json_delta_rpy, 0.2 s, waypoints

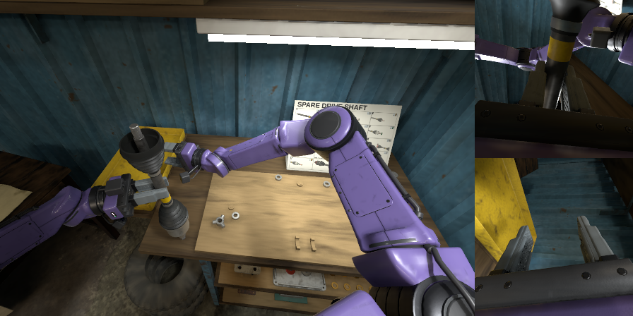R 692 -13 219, 67 73 -15, 1 19 98, 62. L 491 11 290, -16 -99 1, 99 -16 1, 25. Base. Head -23 45. Camera 125 -32 712, 65 -28 -71, -40 -92 0

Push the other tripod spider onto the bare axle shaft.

{"right": {"position": {"x": -23.7, "y": -30.3, "z": -51.8}, "rotation": {"roll": -13.4, "pitch": 19.3, "yaw": -6.8}}, "left": {"position": {"x": -0.1, "y": -0.3, "z": -0.1}, "rotation": {"roll": -0.1, "pitch": 0.0, "yaw": 0.0}, "grip": 0.15}, "head": {"pan": 0.1, "tilt": 0.0}}
